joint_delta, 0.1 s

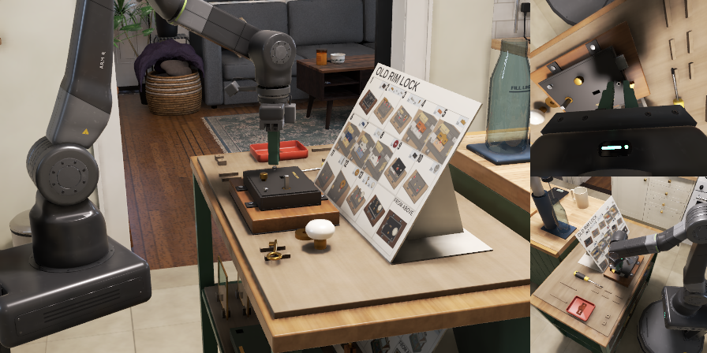R joints 11 24 94 0 62 -147, 464 -143 99, -1 0 -100, 69 72 -1, 16. Torso joints 365. Base. Camera -429 -1302 542, 57 76 -31, 80 -61 -2

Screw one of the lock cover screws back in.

R500507511501477422500
